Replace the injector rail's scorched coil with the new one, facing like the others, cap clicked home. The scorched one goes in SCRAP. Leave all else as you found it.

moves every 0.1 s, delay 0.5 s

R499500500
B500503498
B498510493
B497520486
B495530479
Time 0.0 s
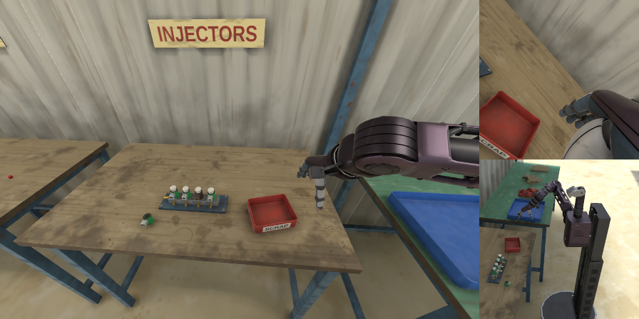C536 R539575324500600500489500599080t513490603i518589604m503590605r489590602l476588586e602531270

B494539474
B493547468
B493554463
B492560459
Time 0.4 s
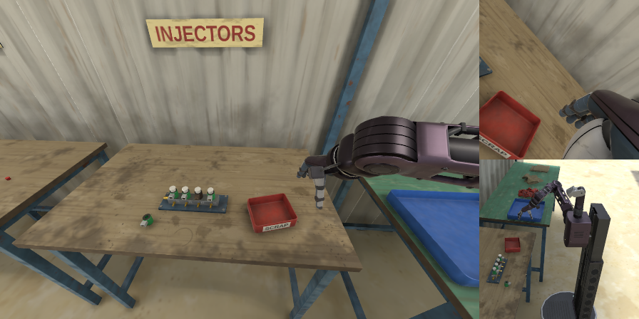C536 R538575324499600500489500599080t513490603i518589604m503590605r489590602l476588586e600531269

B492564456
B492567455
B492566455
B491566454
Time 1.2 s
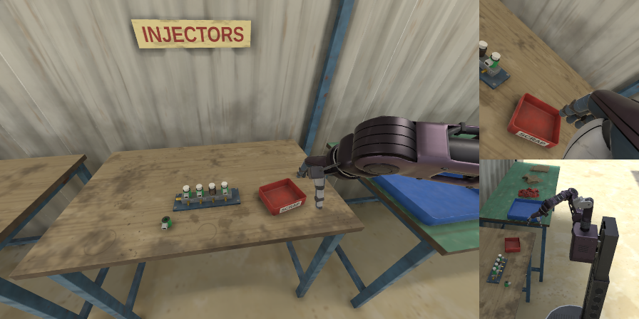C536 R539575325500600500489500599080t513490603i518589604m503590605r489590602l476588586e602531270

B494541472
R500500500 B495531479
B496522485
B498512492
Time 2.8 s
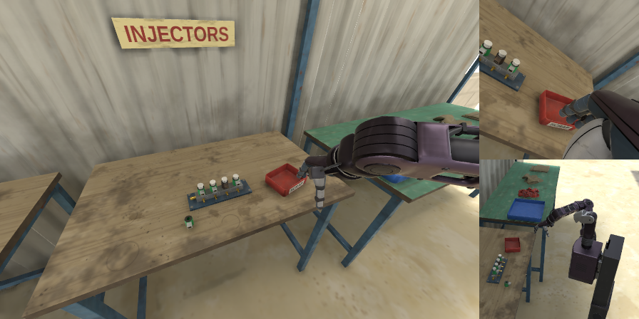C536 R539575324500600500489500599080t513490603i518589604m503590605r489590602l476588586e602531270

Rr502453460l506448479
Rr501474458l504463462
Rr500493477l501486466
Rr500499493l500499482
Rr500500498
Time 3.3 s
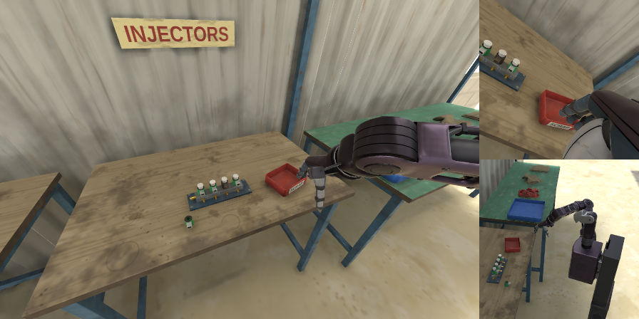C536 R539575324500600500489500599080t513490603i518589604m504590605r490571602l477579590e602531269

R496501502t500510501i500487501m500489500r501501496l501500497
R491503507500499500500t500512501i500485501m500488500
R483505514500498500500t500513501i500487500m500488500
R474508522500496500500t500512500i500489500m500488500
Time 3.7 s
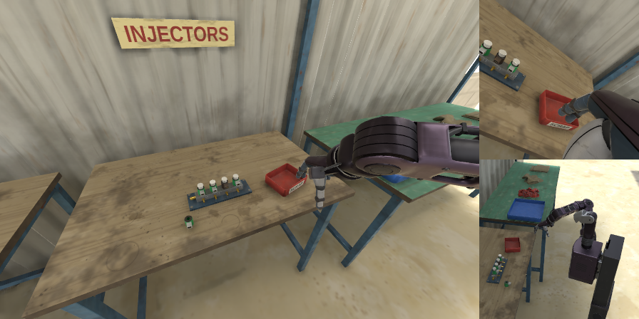C536 R539575324500600500489500599080t513489603i520589604m505590605r491533559l481533554e602531270

R468511528500496500500t500512500i500489500m500488500e474492534
R464514532500495500500t500511500i500495500m500488500e470496538
R462514533501495500500t500504500i500495500m500495500
R461514533501495500500t500503500m500496500
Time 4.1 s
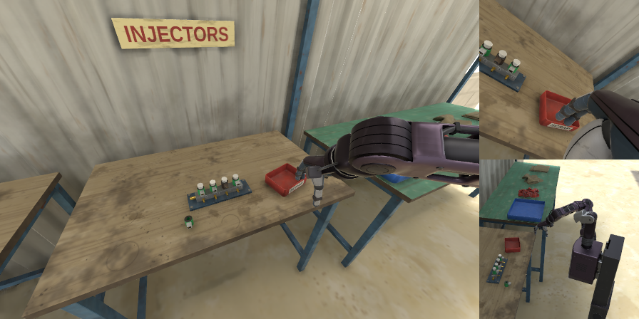C536 R537576326500600500489500599066t513499605i520576605m505579605r492534556l482533550e599528273

R461513533501495500500t500502500
R461514534501495501500t501518496i499491498m500490497r500500498l500500499
R462514534501495501500t500506499i500497499m500497499r499500500l500500501
R462514534501495500500t500498500i501502500m500502500r500500501l500500501e461509526
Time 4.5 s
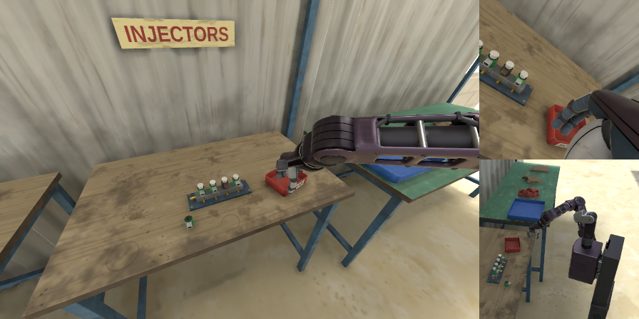C536 R524581338500600499482501598040t513513605i520566605m505565605r492534555l482533550e587525288

R462514534500495500500i501505501r500500501e459511524
R461513533501495500500e459514521
R463513532501495500500e460517519
R467515529501495501500e464519516
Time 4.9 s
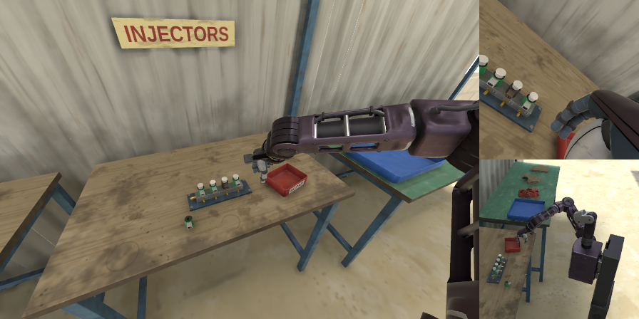C536 R508587352500600499475501597024t513522603i519559605m505559604r492534555l482533549e571527301

R475516522501496501500
R486516512
R495511504
R499506500
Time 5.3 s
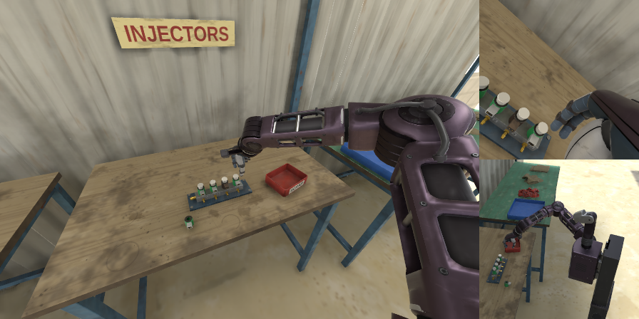C536 R493593366501600499468501595034t513516604i520563605m505563605r492534556l482533550e554532310

hold
hold
hold
hold
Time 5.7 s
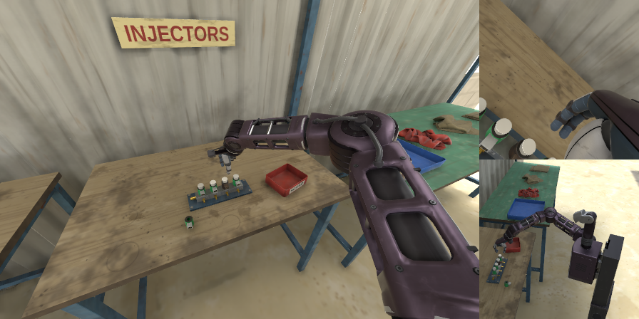C536 R485600374500600499464501593035t513516604i520563605m505563605r492534556l482533550e546539314

hold
R499498498
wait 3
R498505501
R497512503
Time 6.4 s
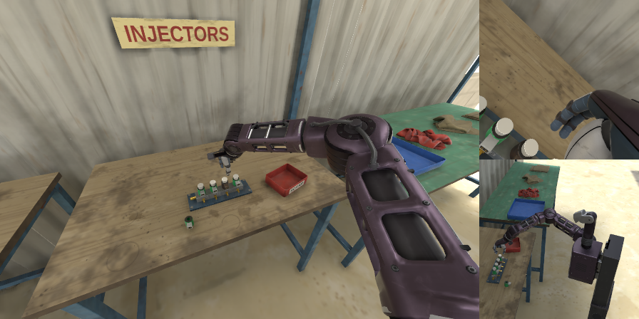C536 R484601374500600500464500593035t513516604i520563605m505563605r492534556l482533550e546539314

R495520505
R494525507
R495525505500499499500
R497522502
R499517500
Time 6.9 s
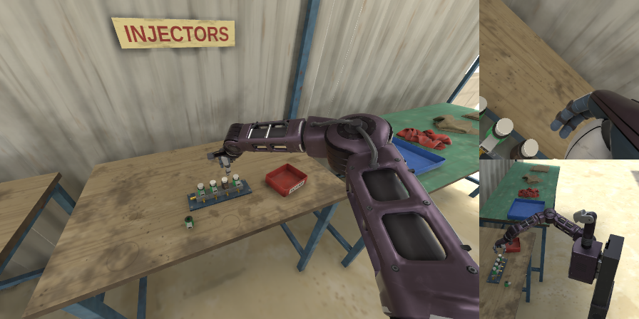C536 R484602375500600500464500593035t513516604i520563605m505563605r492534556l482533550e545541314

R500513499e497506501
R499507499e497501500
hold
hold
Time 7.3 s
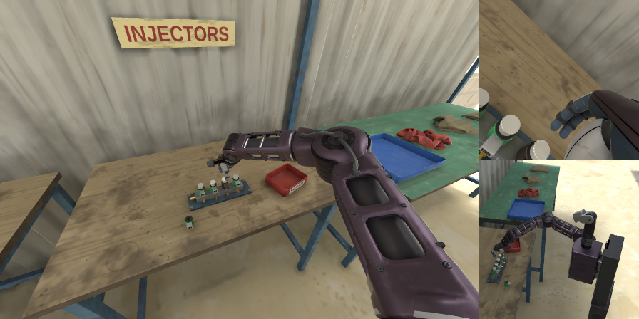C536 R482612377500600499463501593035t513516604i520563605m505563605r492534556l482533550e542548316

Rt500505500i500495500m500496500
hold
Ri500495500m500496500
Rt500504500i500495500m500496500
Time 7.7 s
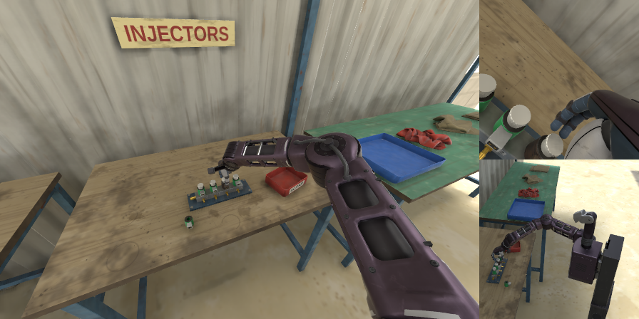C536 R482616377500600500463501593035t513516604i520563605m505563605r492534556l482533550e541549316

Ri500495500m500496500
Rt500503500i500495500m500496500
Rt500504500i500495500m500496500
Ri500495500m500496500
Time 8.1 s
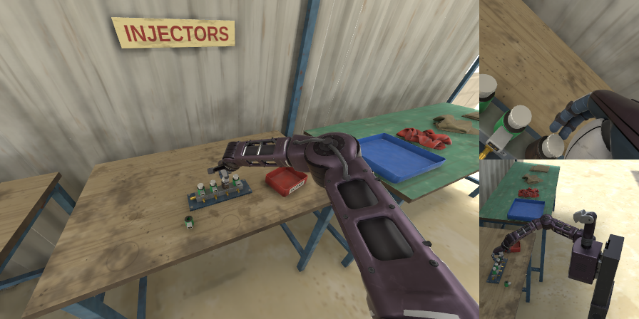C536 R482616377500600500463501593027t513520604i520559605m505560605r492534556l482533550e541549316

Rt500499500i500499500m500496500
Rm500496500
Rt500504499i499496499m500499500
Rt501512497i499492498m500497498r500500498l500500498
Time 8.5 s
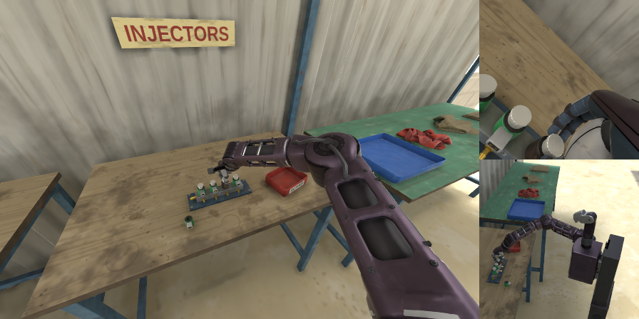C536 R482616377500600500463501593019t513523604i520553605m505555605r492534556l482533550e541549316

Rt501516496i498491497m500495497l501500498
Rt501514496m500494497r500500497
Ri498492497l501500498
Rr500500498
Rr500500498l500500498
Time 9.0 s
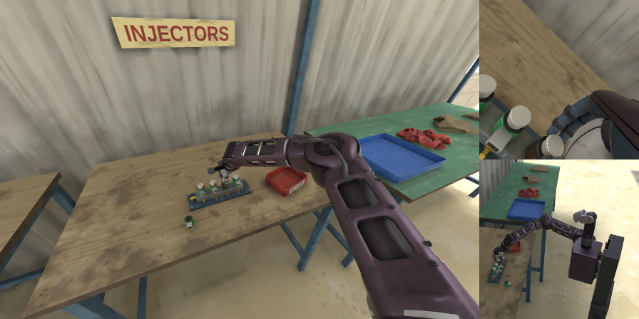C536 R482616377500600500463500593016t513523604i520552606m505552605r492534556l482533550e541549316

Rr500500498l500500498
hold
Rr500500498l500501498
R499498499
R499496499
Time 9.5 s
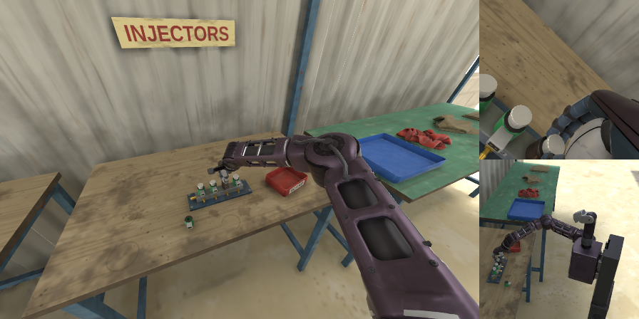C536 R482616377500600500463500593013t512525604i520551605m505551604r492534551l482533546e541549316

R499494499r500501498l500501499
Rt502514496i499491497l500501499
R499493499t502516495m499494498
R499492498t503518494i498490497m499493497r499501499l500501499
R499492499t503519493i497489496m499492496
R500493498i497488496m500492497
R500500498500500500500t502515495i498489496m500495498r500501499
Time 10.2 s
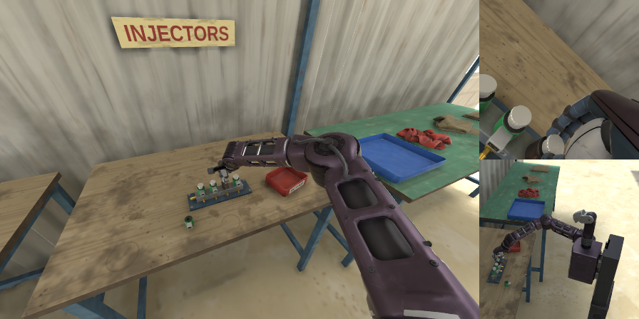C536 R482616377500600499463501593014t512525604i520551605m505551605r492534548l482534544e541549316

R499501499t501512497i499490497m501496499
hold
hold
Ri497492497
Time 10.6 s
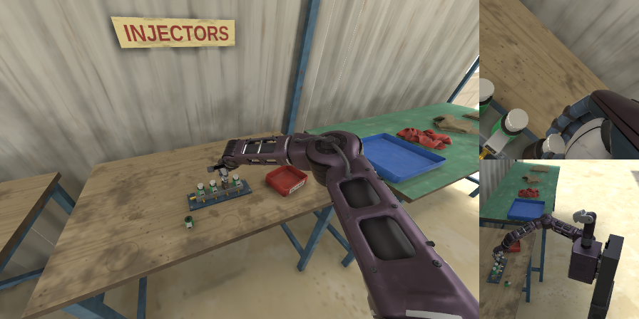C536 R482614377500600500463500593011t513526604i520551605m504550604r491535547l482535543e541548316

hold
hold
R499492499t502512496m500496498
R500485496t502511497i499492498m500497499
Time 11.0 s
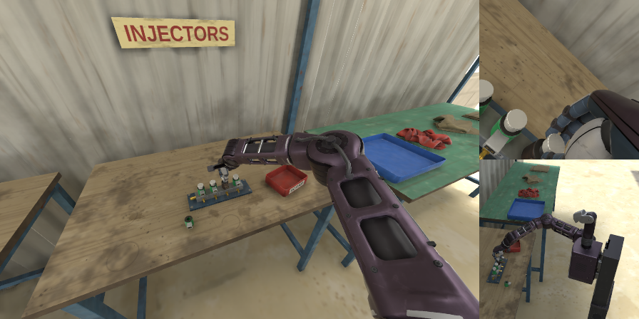C536 R482614377500600500463500593012t512526604i521550606m505550605r491536547l482535543e541548316

R505484485t502510497
R510490473
R515499462t502509498i498493498e527485493
R516508457e526490493
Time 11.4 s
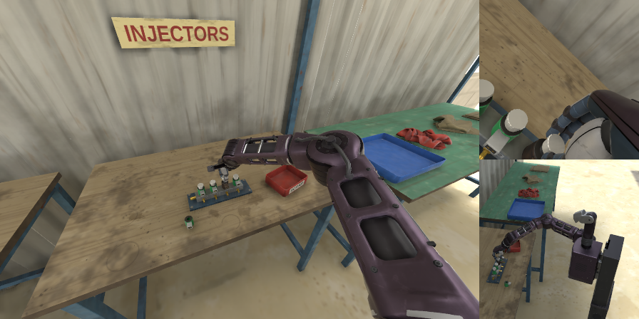C536 R482614377500600500463500593012t512526604i520550606m505550605r491536547l482535543e542547316

R514522463t502511497i498492497e521502496
R509533473t501512497i498491497
R504540485t501511497i499492497
R501540493t501509498i499493498m500498499
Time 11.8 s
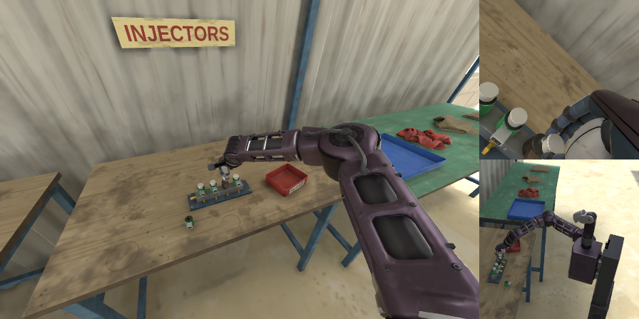C536 R485609370500600500463500593012t513526604i521551606m505551605r491536547l482535543e550541314

R500533498
R499523499
R499514499e495509502
R499510498
